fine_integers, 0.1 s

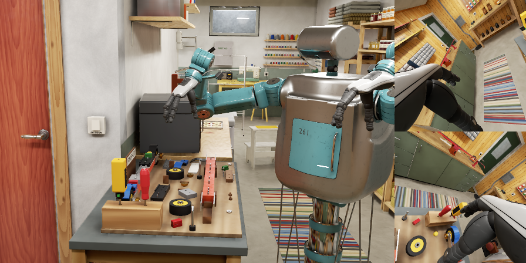R 483 -299 1239, 0 0 -100, 100 0 0, 96, tips 15 -12 123, 21 106 124, 4 106 125. L 459 311 1306, 17 -5 -98, -95 25 -17, 96, tips 15 12 123, 21 -106 124, 4 -106 125. Base. Camera 1401 788 1495, -66 -72 -21, -74 67 1
48333,-29911,123933,22201,22216,-8,9600,1502,-1202,12307,2122,10563,12425,404,10632,12533,45946,31146,130645,-18508,23993,-2108,9600,1517,1197,12310,2121,-10565,12424,410,-10619,12530,0,0,0

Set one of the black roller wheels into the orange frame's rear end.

48333,-29910,121933,22204,22217,-6,9600,1500,-1198,12309,2123,10560,12426,403,10630,12534,45988,31237,128646,-18518,23984,-2122,9600,1516,1196,12310,2121,-10565,12424,410,-10618,12530,7,6,-1
